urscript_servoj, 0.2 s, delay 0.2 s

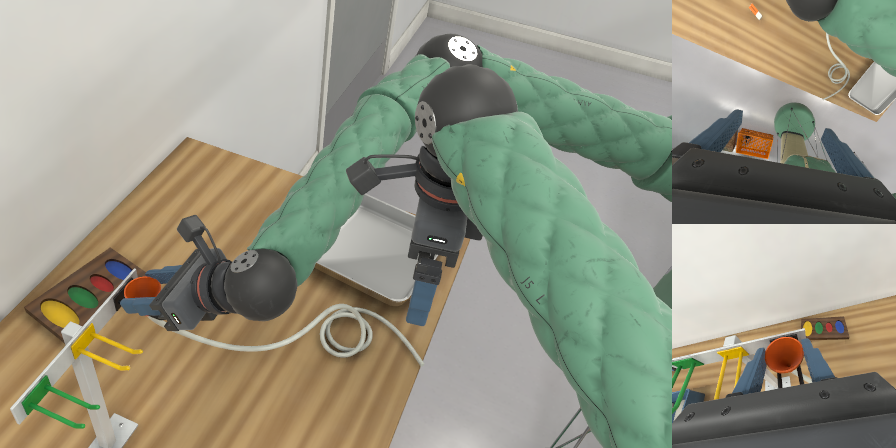R joints 107 -1 -103 77 -132 80 -85, 944 250 323, 85 -13 -51, -17 -99 -2, 48. L joints 148 54 -115 115 128 -98 56, 580 277 514, 0 0 -100, 0 -100 0, 110. Torso joints 579. Camera 608 787 1057, 11 -71 -70, -97 -23 8
servoj([1.8593, -0.0193, -1.7900, 1.3357, -2.2954, 1.3955, -1.4771]) # right
rq_move(143) # right
servoj([2.5768, 0.9434, -2.0138, 1.9991, 2.2304, -1.7173, 0.9747]) # left
rq_move(0) # left
set_torso([0.579])

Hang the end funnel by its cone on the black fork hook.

servoj([1.8575, -0.0187, -1.7901, 1.3381, -2.2905, 1.3971, -1.4783]) # right
rq_move(68) # right
servoj([2.5786, 0.9439, -2.0131, 2.0002, 2.2313, -1.7181, 0.9758]) # left
